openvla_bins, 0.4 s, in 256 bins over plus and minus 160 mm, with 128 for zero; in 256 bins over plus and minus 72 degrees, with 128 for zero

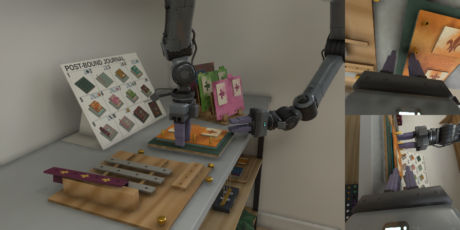R 208 36 1069, -96 11 -25, -2 -94 -35, 19. L 32 75 966, 1 96 29, 41 -27 87, 36. Base. Camera 1220, -1 -96 -29

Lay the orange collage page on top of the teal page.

138 117 131 130 127 128 51 128 119 125 128 128 128 97 128 128 128
